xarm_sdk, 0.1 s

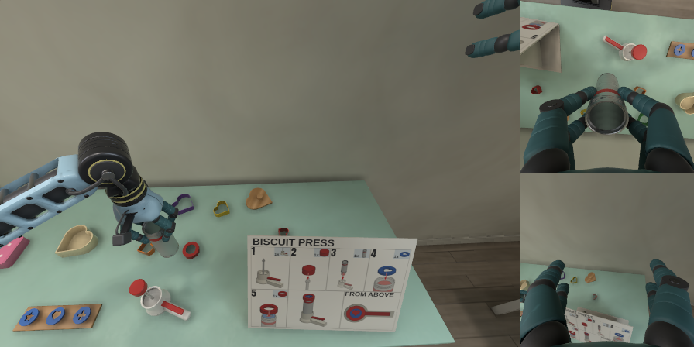R 400 -297 684, 84 23 -50, 22 -97 -9, 112, tips 19 -66 131, 19 66 131, -19 66 131, -19 -66 131. L 372 242 302, 0 0 -100, -12 99 0, 26, tips 19 21 130, 19 -21 130, -19 -22 130, -19 22 131. Base. Head 0 45. Camera 133 2 731, 71 0 -71, 0 -100 0
right.set_servo_cartesian([400.1, -296.9, 684.3, -169.5, -59.6, 3.5])
right.set_gripper_position(850)
right.move_thumb(18.6, -65.9, 131.2)
right.move_index(18.6, 65.7, 131.2)
right.move_middle(-18.6, 65.7, 131.2)
right.move_ring(-18.6, -65.7, 131.2)
left.set_servo_cartesian([371.5, 242.4, 301.9, -179.9, -0.2, -173.0])
left.set_gripper_position(201)
left.move_thumb(18.7, 21.2, 130.0)
left.move_index(18.6, -21.5, 130.3)
left.move_middle(-18.6, -22.3, 130.5)
left.move_ring(-18.6, 21.5, 130.6)
base.move(0.0, 0.0, 0.0)
head.move(-0.1, 45.0)

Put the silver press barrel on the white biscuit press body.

right.set_servo_cartesian([400.9, -296.8, 684.0, -169.4, -59.6, 3.4])
left.set_servo_cartesian([372.1, 242.3, 301.8, -180.0, -0.2, -173.0])
left.set_gripper_position(84)
left.move_thumb(17.6, 1.6, 122.7)
left.move_index(20.6, 10.5, 114.3)
left.move_middle(-16.6, 10.7, 114.5)
left.move_ring(-16.6, -11.5, 113.6)
base.move(-26.7, 18.3, 4.8)
head.move(-0.2, 45.0)
